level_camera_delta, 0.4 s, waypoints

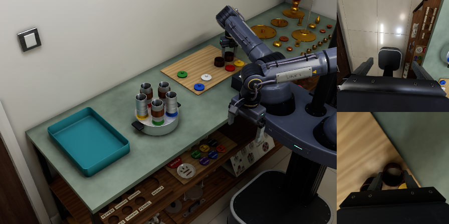R 338 1173 1840, 1 100 0, 98 -1 18, 58. L 248 882 907, 0 100 0, -66 0 75, 110. Base. Camera 2011, -1 66 75, 100 2 0

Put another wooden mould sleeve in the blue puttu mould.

R496450494501500501490 L500500500 B500500500
